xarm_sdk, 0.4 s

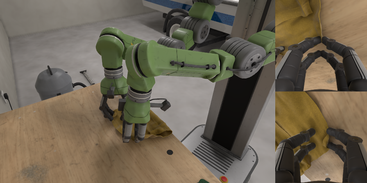R 636 -185 897, 10 9 -99, 70 -71 0, 22, tips 18 -19 146, 18 19 147, -18 23 146, -18 -21 146. L 684 -58 918, 13 -11 -99, 63 78 0, 0, tips 18 7 148, 18 -6 147, -18 -5 148, -18 5 148. Camera 943 247 1364, -56 -59 -58, -71 70 -3
right.set_servo_cartesian([636.3, -184.6, 897.3, 179.8, -7.9, 44.5])
right.set_gripper_position(148)
right.move_thumb(18.2, -18.9, 146.4)
right.move_index(18.4, 19.1, 146.8)
right.move_middle(-18.4, 22.5, 146.2)
right.move_ring(-18.4, -21.0, 146.0)
left.set_servo_cartesian([684.3, -58.1, 918.1, 180.0, 9.8, 141.2])
left.set_gripper_position(0)
left.move_thumb(17.9, 6.7, 147.5)
left.move_index(18.4, -5.6, 146.9)
left.move_middle(-18.4, -5.3, 147.8)
left.move_ring(-18.4, 4.7, 148.1)

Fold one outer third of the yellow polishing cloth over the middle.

right.set_servo_cartesian([631.7, -180.2, 894.3, 180.1, -8.0, 44.4])
right.set_gripper_position(39)
right.move_thumb(18.2, -10.6, 146.6)
right.move_index(18.4, 10.2, 146.3)
right.move_middle(-18.4, 17.0, 146.7)
right.move_ring(-18.4, -15.5, 147.0)
left.set_servo_cartesian([684.3, -58.3, 918.1, 180.0, 9.8, 141.2])
left.move_thumb(18.2, -11.6, 138.2)
left.move_index(18.4, 17.6, 134.6)
left.move_middle(-18.4, 19.2, 133.5)
left.move_ring(-18.4, -20.6, 133.8)
